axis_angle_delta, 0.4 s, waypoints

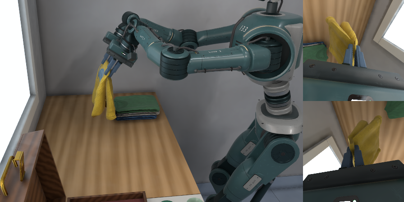R 669 32 290, 44 32 -84, -78 -31 -54, 7. L 610 157 290, 55 7 -83, 78 31 54, 7. Base. Camera 174 1344 716, 20 -90 -40, -97 -23 2

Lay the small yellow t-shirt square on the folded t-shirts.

right position: 7.3 -14.1 -2.7; rotation: 0.25 -0.97 0.06 3.0; gripper: 0.6
left position: 7.0 -14.3 -2.8; rotation: 0.22 -0.98 0.03 2.5; gripper: 0.5
base: 0.0 0.0 0.0
